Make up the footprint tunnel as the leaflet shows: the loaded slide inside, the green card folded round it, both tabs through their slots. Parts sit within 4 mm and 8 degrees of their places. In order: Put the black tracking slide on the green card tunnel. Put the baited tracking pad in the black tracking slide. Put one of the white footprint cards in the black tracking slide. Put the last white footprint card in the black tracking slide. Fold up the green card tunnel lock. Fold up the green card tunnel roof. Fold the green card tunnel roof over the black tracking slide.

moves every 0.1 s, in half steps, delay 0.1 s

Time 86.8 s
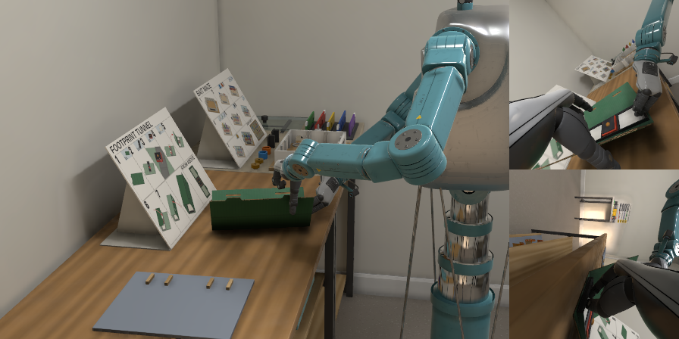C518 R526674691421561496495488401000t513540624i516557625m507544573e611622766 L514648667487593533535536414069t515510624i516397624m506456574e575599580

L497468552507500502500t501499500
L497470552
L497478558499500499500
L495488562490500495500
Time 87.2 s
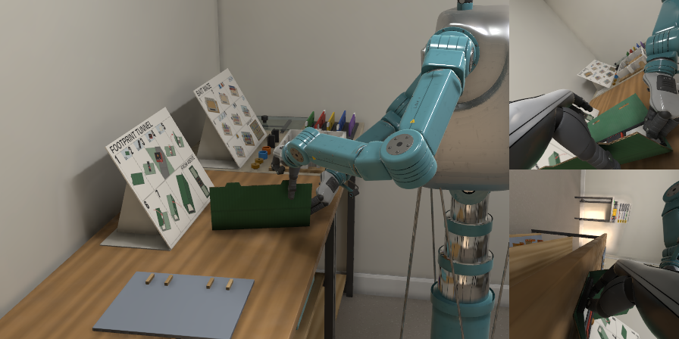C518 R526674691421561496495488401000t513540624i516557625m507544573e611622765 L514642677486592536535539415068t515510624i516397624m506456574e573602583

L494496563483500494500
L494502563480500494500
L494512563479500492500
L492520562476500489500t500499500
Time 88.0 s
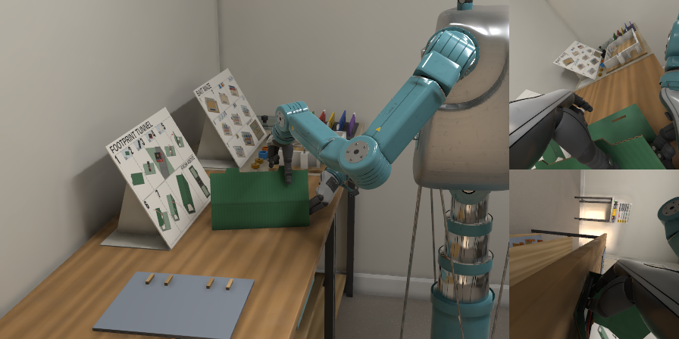C518 R526674691421561496495488401000t512540623i516558625m507543573e611622766 L512646701498600506538506408071t514513622i516397624m506456574e555612614

L494550538465498486500t502493501
L496552531466496487500
L494548520473488489500
L490542510481480491500
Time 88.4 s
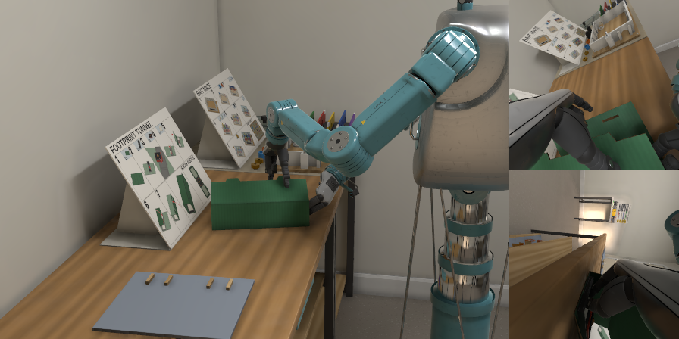C518 R526674692421561496495487401000t512540623i516558625m507543572e610622766 L512656708508598481538479410069t515510622i516397624m506456574e549611632

L486526499492470494500
L482512492500464500500
L483502488504464504500
L485498487505464506500
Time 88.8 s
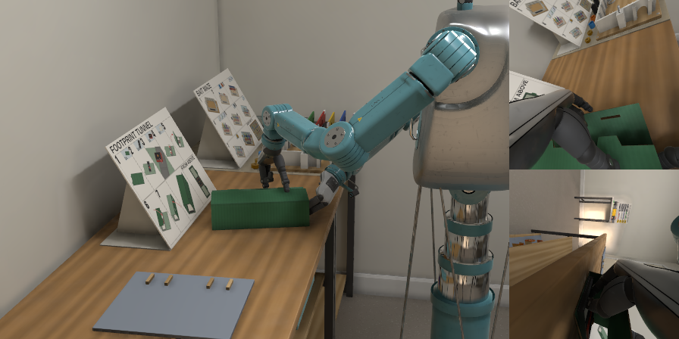C518 R526674691421561496495487401000t512539624i516558625m507543573e610622766 L509661708518595476557470423067t515508623i516397624m506456574e549612638

L485498487507464507500t501497501
L485498484508464509500i499500500
L486496485508466509500
L489498485507472507500
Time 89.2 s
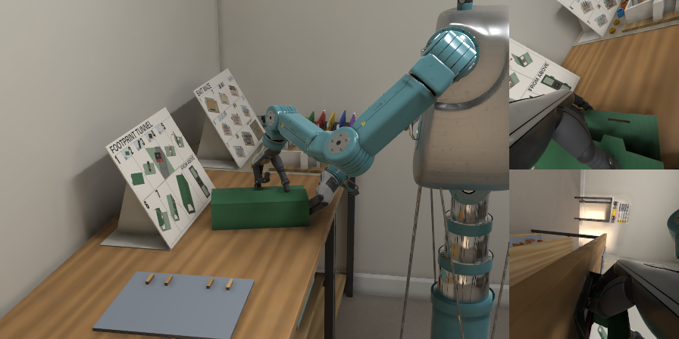C518 R526674691421561496495488401000t512539624i516558625m507544573e611622766 L507660706518597484574476437067t516508623i516396624m506456574e551614635

L492500491504484504500
Li499501500
hold
L499504499
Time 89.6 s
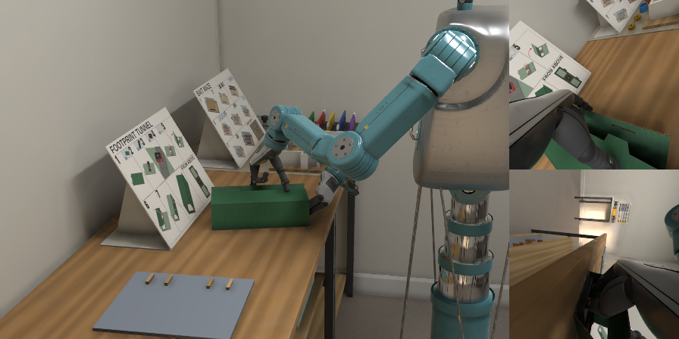C518 R526674691421561496495488401000t512539624i516558625m507544573e611622766 L506660705516598489582480447066t516508623i515397624m506456574e553615634

hold
Li500502500
Li500504501
Li500505501
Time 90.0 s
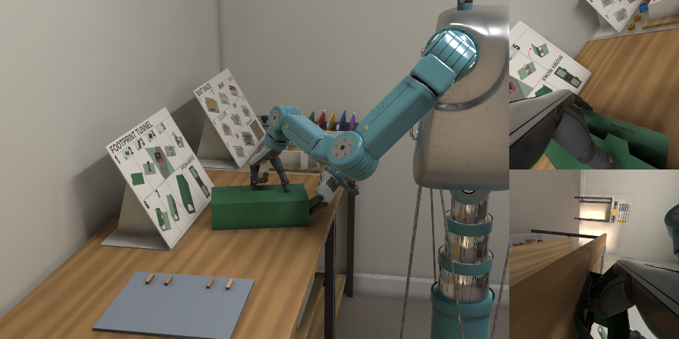C518 R526674691421561496495488401000t512539624i516558625m507544573e611622766 L506660705516598489582480447065t516507623i515398624m506456574e553615634

Lt500498500i500505501
Li500506501
Lt499498500i500507502
Li500508502
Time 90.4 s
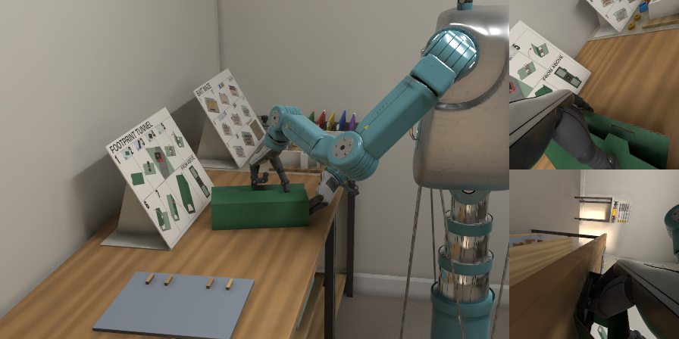C518 R526674691421561496495488401000t512539624i516558625m507544573e611622766 L506660705516598489582480447062t516507623i515403625m506456574e553615633

Li500507502
Li500504501
hold
Li499500500
hold
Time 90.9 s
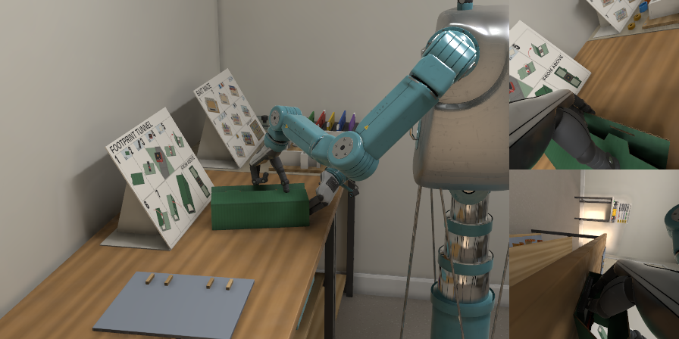C518 R526674691421561496495488401000t512539624i516558625m507544573e611622766 L506660705517598489582480447059t516506623i515408627m506456574e553615634

Li500499499
Lt499499500i500499499
Li500498499
Li500499500
Li500501501
hold
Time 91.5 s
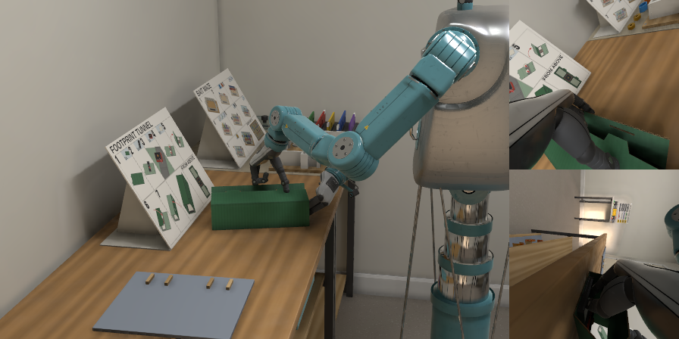C518 R526674691421561496495488401000t512539624i516558625m507544573e611622766 L506660705517598489582480447060t516506623i515407626m506456574e553615634

Li500501500
Li500500499
hold
Li500499500
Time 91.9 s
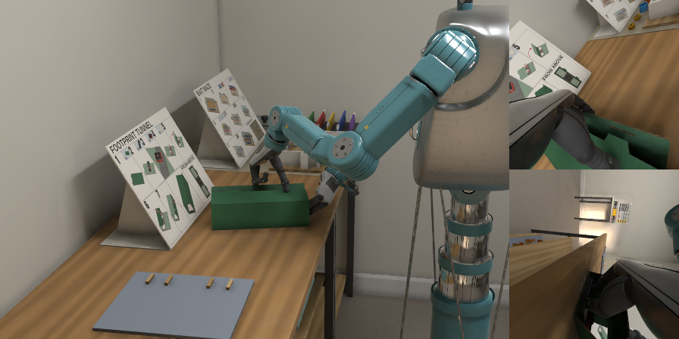C518 R526674691421561496495488401000t512539624i516558625m507544573e611622766 L506660705516598489582480447060t516507623i516408626m506456574e553615634

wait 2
Li500501500
Li500502500
hold
Li499502501
Li499503501
Li499502500
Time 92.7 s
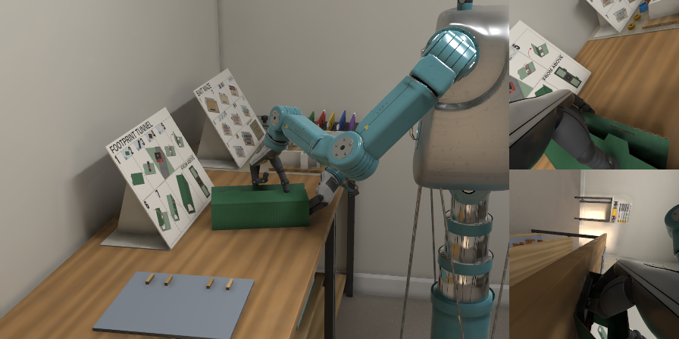C518 R526674691421561496495488401000t512539624i516558625m507544573e611622766 L506660705516598489582480447060t516506623i515407627m506456574e553615634

Li500501500
hold
Li500499500
Li500499500
hold
hold
Li500499500
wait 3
Lt500499500i500499500
